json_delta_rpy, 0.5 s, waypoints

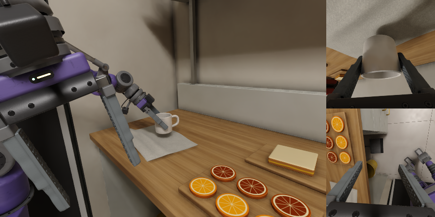R 394 -30 182, 21 15 -97, -77 -58 -26, 80. L 404 487 64, 64 9 -76, -14 99 0, 72. Camera 505 -206 310, -14 96 -25, 99 13 -7

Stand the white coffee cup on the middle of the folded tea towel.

{"right": {"position": {"x": 0.2, "y": 0.2, "z": -0.3}}, "left": {"position": {"x": -18.0, "y": 1.5, "z": -20.7}, "rotation": {"roll": 0.0, "pitch": 0.1, "yaw": 0.0}, "grip": 0.78}}
